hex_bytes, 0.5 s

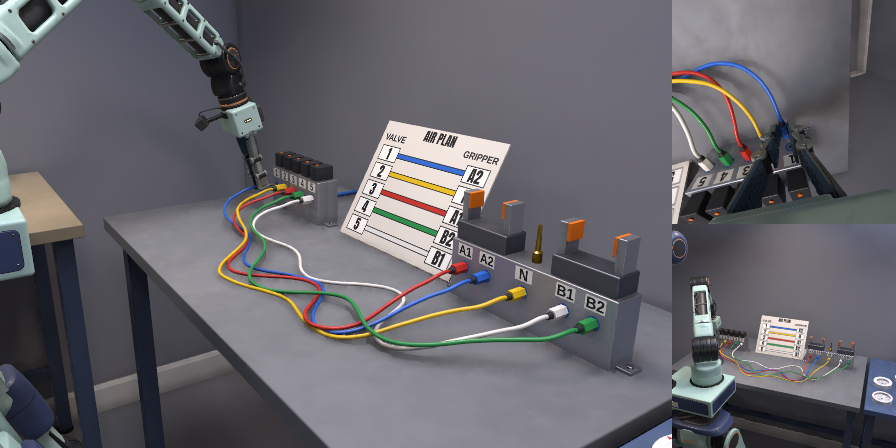R -178 352 1413, 23 96 15, -52 0 85, 15. Base. Camera 422, 0 31 95, 100 0 0

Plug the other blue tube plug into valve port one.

76981081180A8267FCFFF800800800
